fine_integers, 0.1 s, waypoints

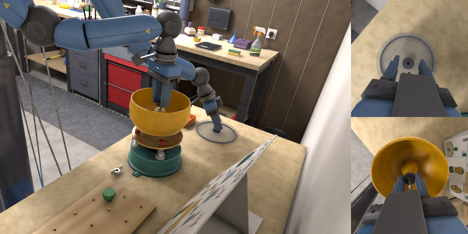R 517 174 229, 1 0 -100, 95 -31 1, 31. L 613 502 45, 44 24 -87, 47 -88 0, 54. Camera 904 -464 572, -40 79 -47, 85 51 12
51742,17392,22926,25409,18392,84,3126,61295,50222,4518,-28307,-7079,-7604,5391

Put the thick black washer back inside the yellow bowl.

51750,17379,22726,25383,18410,47,22,61310,50207,3118,-28311,-7079,-7594,5391
